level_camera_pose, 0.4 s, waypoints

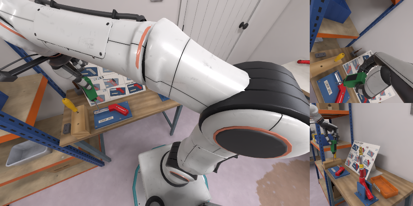R -320 323 369, 18 97 17, -74 2 67, 36, tips 20 38 177, 33 94 178, 9 96 178, -14 60 79, -31 59 72. Base. Camera 615, 0 78 62, 100 0 0
R420581342518597517426502567036t500500500i500500500m500500500r500500500l500500500 B500500500

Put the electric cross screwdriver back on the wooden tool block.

R409577333503597522403497526020t502534490i498483495m499484494l501500500
